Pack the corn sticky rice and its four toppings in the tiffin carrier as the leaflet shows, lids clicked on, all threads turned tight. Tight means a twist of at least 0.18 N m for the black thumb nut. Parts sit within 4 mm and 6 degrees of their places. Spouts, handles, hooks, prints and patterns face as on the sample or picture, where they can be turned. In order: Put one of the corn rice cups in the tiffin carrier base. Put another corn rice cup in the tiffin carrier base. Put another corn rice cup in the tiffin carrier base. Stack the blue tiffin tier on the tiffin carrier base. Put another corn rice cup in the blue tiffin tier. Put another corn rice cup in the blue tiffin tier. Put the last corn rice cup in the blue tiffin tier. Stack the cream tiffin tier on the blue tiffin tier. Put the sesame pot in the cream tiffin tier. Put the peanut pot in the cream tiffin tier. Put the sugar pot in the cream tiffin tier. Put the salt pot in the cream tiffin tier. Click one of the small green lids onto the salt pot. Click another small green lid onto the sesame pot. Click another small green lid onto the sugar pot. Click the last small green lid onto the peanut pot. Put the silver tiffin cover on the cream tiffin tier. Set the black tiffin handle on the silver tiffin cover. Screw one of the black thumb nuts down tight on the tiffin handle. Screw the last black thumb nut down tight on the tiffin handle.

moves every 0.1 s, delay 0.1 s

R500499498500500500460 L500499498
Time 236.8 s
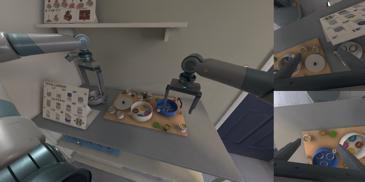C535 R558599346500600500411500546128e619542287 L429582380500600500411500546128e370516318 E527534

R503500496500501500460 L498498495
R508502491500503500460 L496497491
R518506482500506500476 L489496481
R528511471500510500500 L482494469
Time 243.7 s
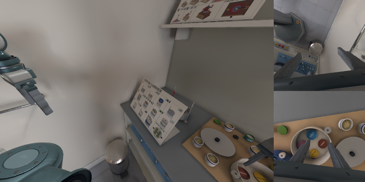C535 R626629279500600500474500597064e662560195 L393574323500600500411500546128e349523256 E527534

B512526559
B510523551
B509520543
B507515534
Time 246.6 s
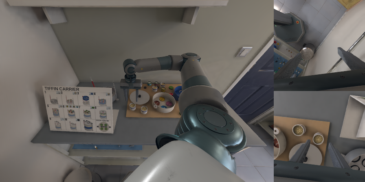C542 R490626365500600500400500506064e574558375 L374571158500600500429500430128e425520092 E455541

hold
R507501497
R514502495
R528505490500501500500
R539508485
R548510482500502500500
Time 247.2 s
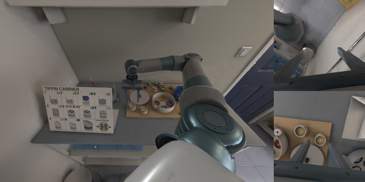C542 R492626364500600500400500506064e578558374 L375571158500600500429500430128e426520092 E455541

R550511481
R541509484
R529506488
R516503494
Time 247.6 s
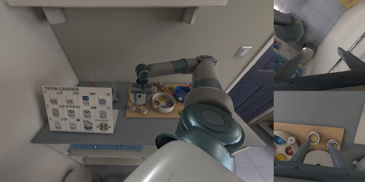C542 R508630358500600501400500507064e593558366 L374571158500600500429500430128e425520092 E455541

hold
hold
R501499499
hold
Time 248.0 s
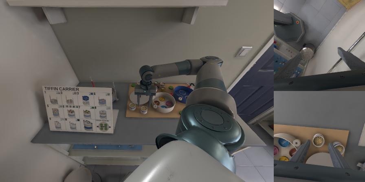C542 R512631356500600500400500507064e597558364 L374571158500600500429500430128e425520092 E455541

hold
R501503499
R502508500
R503518500
R504525501499501500500
R503527500
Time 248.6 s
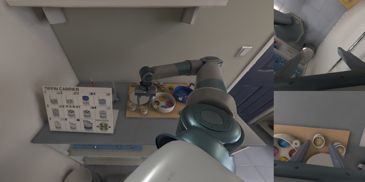C542 R513634357500600500400500508064e597559364 L374571158500600500429500430128e425520092 E455541

R502525500
R501519499
R501514500
R501508499
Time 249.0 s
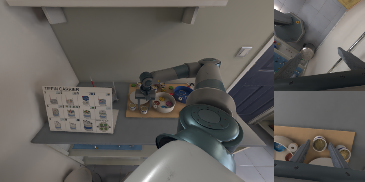C542 R513642357500600499400500508064e596561364 L374571158500600500429500430128e425520092 E455541

hold
hold
hold
R501499499501500500483
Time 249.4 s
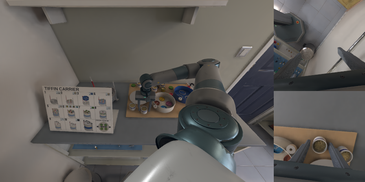C542 R513644357500600499400500508064e596562364 L374571158500600500429500430128e425520092 E455541

hold
hold
R500499500
hold
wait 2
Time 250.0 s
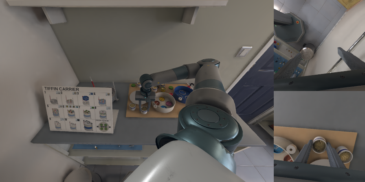C542 R513644357500600500400500508049e596562364 L374571158500600500429500430128e425520092 E455541

R501493499500500500497
R501486500
R499473506
R496464515
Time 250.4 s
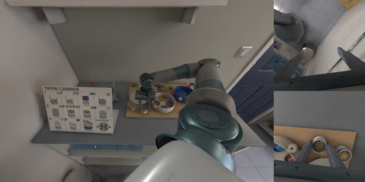C542 R513642357500600500400500508049e596561364 L374571158500600500429500430128e425520092 E455541

R492460531
R488463544e491490507
R484466554e484489511
R481469557
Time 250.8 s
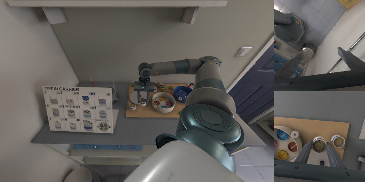C542 R510630367500600500400500508049e595559365 L374571158500600500429500430128e425520092 E455541

R474473555
R465478551
R455484545
R447490540
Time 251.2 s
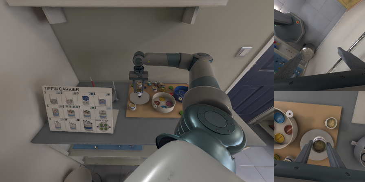C542 R501622386500600499400500508049e586556370 L374571158500600500429500430128e425520092 E455541

R441496533
R438500528
R436503523e435500516
R435505519
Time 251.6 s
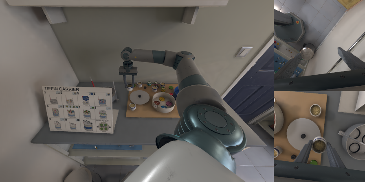C542 R482620397501600499400501508049e567556377 L374571158500600500429500430128e426520092 E455541

R434507517
R434509515
R433510514
R434510513
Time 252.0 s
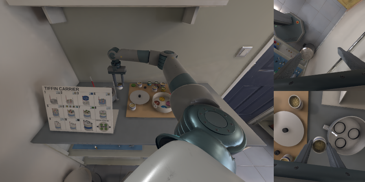C542 R460622403501600499400501508049e545556381 L375571157500600500429500430128e426520092 E455541

R438509513
R445508511
R458506509
R471504506
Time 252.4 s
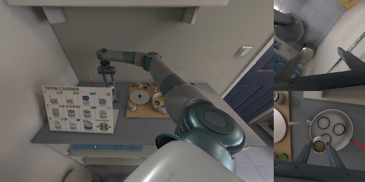C542 R440625407501600499400501508049e522558379 L375571157500600500429500430128e426520092 E455541

R485502503
R494501501
hold
hold
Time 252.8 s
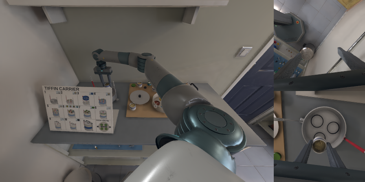C542 R435626409501600500400501508049e514559378 L375571157500600500429500430128e426520092 E455541

hold
R501505500
R501512500
R501525500
R501535501500499501500
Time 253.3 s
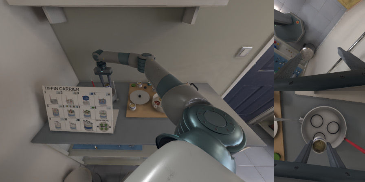C542 R434627409500600500400500508049e514559378 L375571157500600500429500430128e426520092 E455541

R502538500
R501533500
R501525499
R501517500
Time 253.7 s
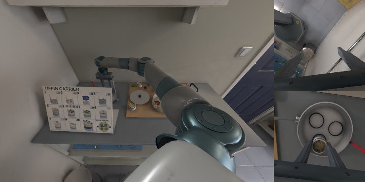C542 R434640409500600500400500507049e513565377 L375571157500600500429500430128e426520092 E455541

hold
R501504500500500500510
hold
hold
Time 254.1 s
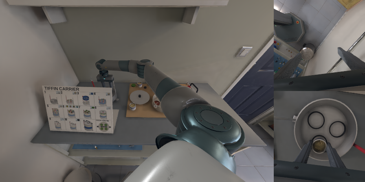C542 R434644409500600500400500507059e513568377 L375571157500600500429500430128e426520092 E455541

hold
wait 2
R501493499
R502485499
R502471500
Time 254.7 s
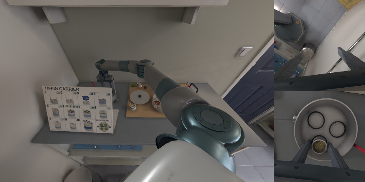C542 R434644409500600500400500507059e513568377 L375571157500600500429500430128e426520092 E455541

R505461499500502500500
R516461497500506500500
R530467494500511500500
R546479491500517500500
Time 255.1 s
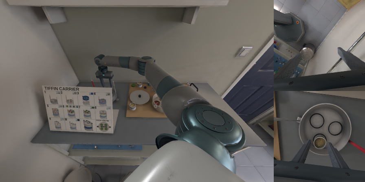C542 R436634409500600500400500510059e515563378 L375571157500600500429500430128e426520092 E455541

R556487490500521500500e558490508
R562492488499523500500e564495505
R564494487499524500505e565494502
R562494485499524500500e562497499
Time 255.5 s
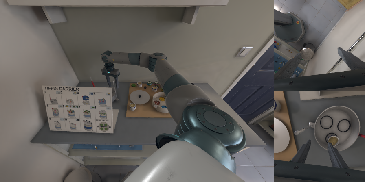C542 R449628406500600501404500527059e533559381 L375571157500600500429500430128e426520092 E455541

R560495482499524500500
R556495476499524500500
R552496471499524500500
R546496464499523499500
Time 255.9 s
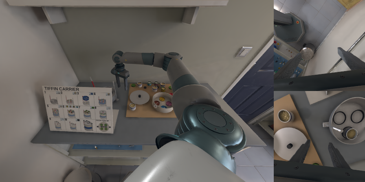C542 R471627400499600501417499555064e554559380 L375571157500600500429500430128e426520092 E455541

R541497457499523499500
R534497449499523499500
R528498443499523500500
R520498442499521500500
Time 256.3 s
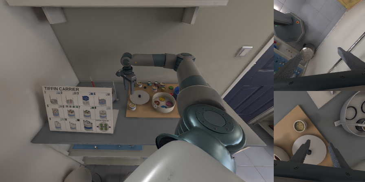C542 R485626387500600501434499576064e570558376 L375571158500600500429500430128e426520092 E455541

R514498445499519500500e513497496
R509499456499514500500
R505499469499509500500
R502500483
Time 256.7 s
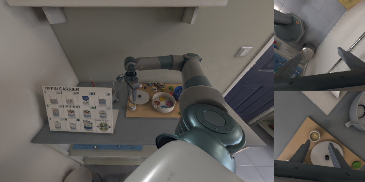C542 R491625369500600501453499588064e575558374 L374571158500600500429500430128e425520092 E455541

R501500492499502500500
hold
hold
R501499499
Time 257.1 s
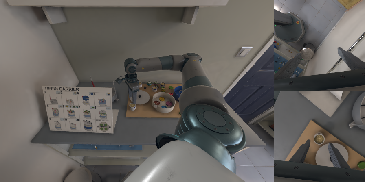C542 R491625365500600500457500590064e576558374 L374571158500600500429500430128e425520092 E455541

hold
R501502499
R501507500
R501518500
R501530500
R500538499
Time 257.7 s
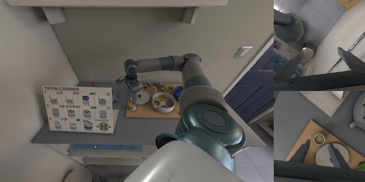C542 R491627365500600500457500590064e576559374 L374571158500600500429500430128e425520092 E455541

R500540499
R501534499
R501526499
R501515500
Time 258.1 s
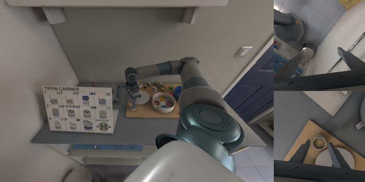C542 R491640365500600500457500590064e575564374 L374571158500600500429500430128e425520092 E455541

hold
R500502500
hold
hold
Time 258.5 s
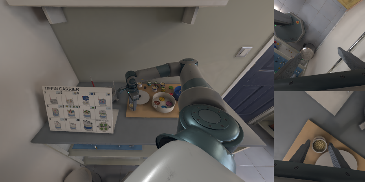C542 R491644365500600500457500590064e575565374 L374571158500600500429500430128e425520092 E455541

hold
R501499499500500500483
hold
hold
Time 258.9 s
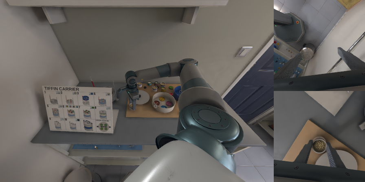C542 R491644365500600500457500590049e575565374 L374571158500600500429500430128e425520092 E455541

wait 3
R501493500500500500497
R501484500
R500468502
R499454506500501500500e501482501
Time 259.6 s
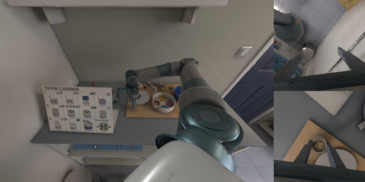C542 R491642365500600500457500590049e575565374 L374571158500600500429500430128e425520092 E455541

R498443515500503500500e497476502
R496439525500505499500
R494441536500507500500
R492443543500508500500
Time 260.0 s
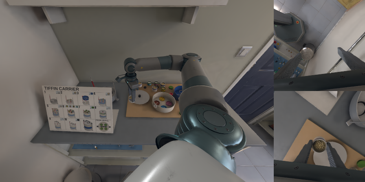C542 R490626369500600500459500591049e575558375 L374571158500600500429500430128e425520092 E455541

R488445544500509500500
R483445539500508500500
R473447522501507500500
R462450502501505500500
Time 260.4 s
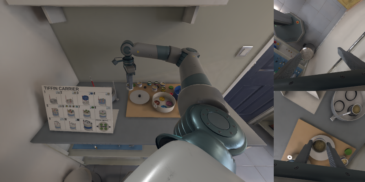C542 R485605384500600499469501595049e570552376 L374570158500600500429500430128e425520092 E455541

R454461480501504500500
R449471467e446482508
R443485468501504500500e441484506
R438495477500506500500
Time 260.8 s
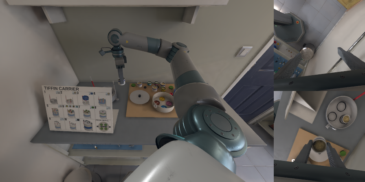C542 R470593379500600500473500596049e555546379 L375570158500600500429500430128e426520092 E455541

R435505493500510500500
R434511508500513500500
R437517522500515500500
R440521530500516501500
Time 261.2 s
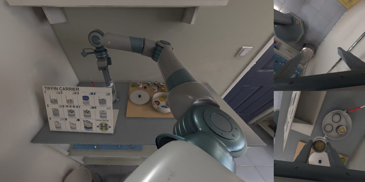C542 R449595377501600500484500599049e534544380 L375571158500600500429500430128e426520092 E455541

R444524535501517501500
R446527536501516501500
R452536534501515501500
R459545529501513501500
